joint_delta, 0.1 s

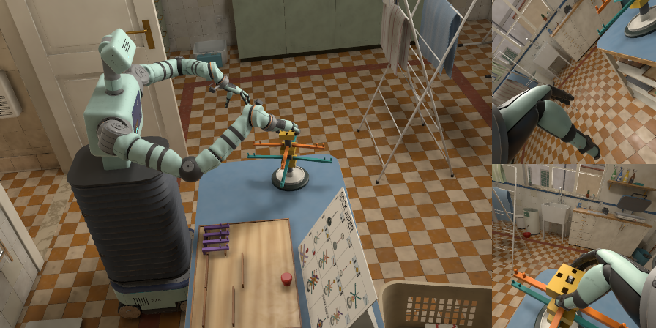R joints 70 39 -28 75 74 -80 82, 701 -149 238, 14 54 -83, 97 -25 0, 51, tips 12 8 105, 20 71 106, 5 71 105. L joints 49 65 -33 122 80 -101 88, 506 242 150, 0 0 -100, -100 0 0, 81, tips 13 10 103, 18 -89 104, 3 -90 105. Torso joints 223. Base. Camera 598 -1637 1256, -4 79 -61, 99 -3 -10

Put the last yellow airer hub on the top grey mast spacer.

R491499499501494508496485t502522497i499490499m500489498 B500500500
